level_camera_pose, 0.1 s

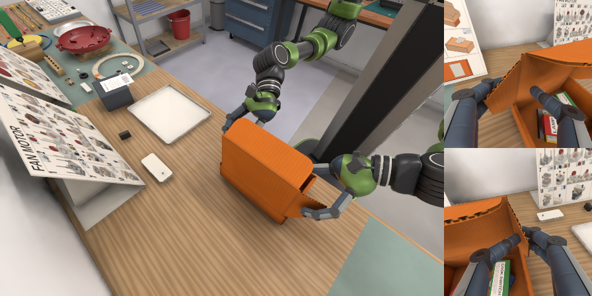R 28 426 347, -67 53 -52, -61 0 79, 0, tips 0 -3 143, 12 8 146, -12 14 145. L 177 427 179, -83 50 -26, -30 0 96, 39, tips 0 28 145, 12 -27 146, -12 -29 147. Base. Camera 1391, 1 80 59, 100 -1 0
R507607337433553448439500579000t500500500i500500500m500500500 L544607295417550474470500596039t500500500i500500500m500500500 B500500500

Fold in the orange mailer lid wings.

R507606337433553448439500579000t500514493i500478487m500489496 L547607294414549484482500598043t500502500i500498500m500499500
